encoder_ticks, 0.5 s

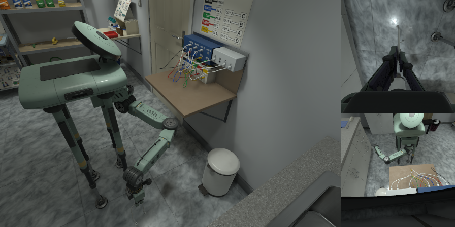R joints 59 85 89 94 -85 -92 22, 78 -521 542, 0 0 -100, -10 100 0, 3. Torso joints 390. Base. Camera -9 -960 1495, 41 66 -63, 86 -51 2
2718,3019,3056,3118,1077,1003,2295,3,390,0,0,2048

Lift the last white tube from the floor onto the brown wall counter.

2718,3016,3060,3118,1080,1007,2296,0,443,0,0,2048
